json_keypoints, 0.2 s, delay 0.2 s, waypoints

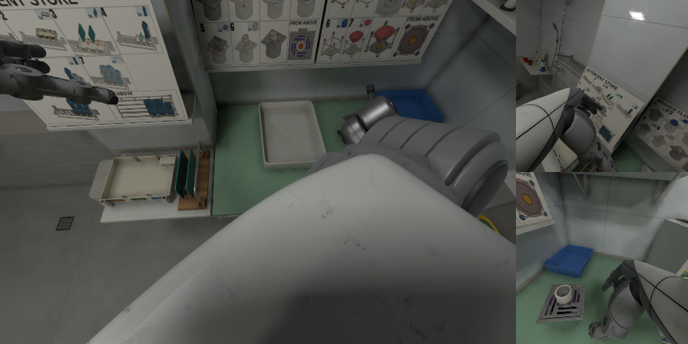R 174 -686 221, 35 -31 -88, -69 -73 -2, 42, tips 12 11 134, 16 91 136, 7 47 80, -11 43 71. L 403 -21 634, 27 -76 -59, -94 -34 0, 104, tips 9 10 133, 25 -112 135, 7 -113 135, -11 -113 131. Base. Camera 100 -45 781, 35 -32 -88, -67 -74 0
{"right": {"points": [131.8, -648.5, 326.5, 195.3, -663.6, 221.1, 152.5, -708.7, 220.1], "thumb": [12.1, 10.8, 133.9], "index": [15.8, 91.2, 135.6], "middle": [6.7, 47.3, 80.3], "ring": [-10.6, 43.3, 71.1]}, "left": {"points": [370.6, 70.9, 704.8, 345.2, -41.5, 634.5, 461.6, 0.3, 634.3], "thumb": [8.8, 9.9, 133.1], "index": [24.9, -112.5, 134.8], "middle": [6.5, -112.5, 135.3], "ring": [-11.3, -113.2, 131.3]}, "base": [0.0, 0.0, 0.000]}

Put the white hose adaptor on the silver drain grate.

{"done": true}
